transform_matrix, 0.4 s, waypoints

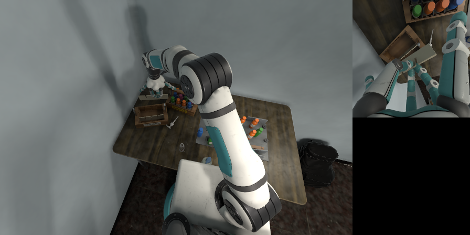R 546 427 247, 0 0 -100, -97 -25 0, 3, tips 0 -6 145, 106 -34 135, 6 9 148, -6 9 148, -104 -34 137. Base. Camera 9 203 923, 51 10 -86, 20 -98 0
matrix: 0.248 -0.969 0.003 0.546 -0.969 -0.248 -0.004 0.427 0.005 -0.002 -1.000 0.247; gripper: 0.003; thumb: 0.000 -0.006 0.145; index: 0.106 -0.034 0.135; middle: 0.006 0.009 0.148; ring: -0.006 0.009 0.148; little: -0.104 -0.034 0.137
base: 0.000 0.000 0.000

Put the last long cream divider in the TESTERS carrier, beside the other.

matrix: 0.350 -0.937 0.002 0.548 -0.937 -0.350 0.004 0.470 -0.003 -0.003 -1.000 0.182; gripper: 0.000; thumb: 0.000 0.005 0.138; index: 0.108 -0.035 0.134; middle: 0.001 0.001 0.143; ring: -0.001 0.001 0.142; little: -0.106 -0.034 0.136
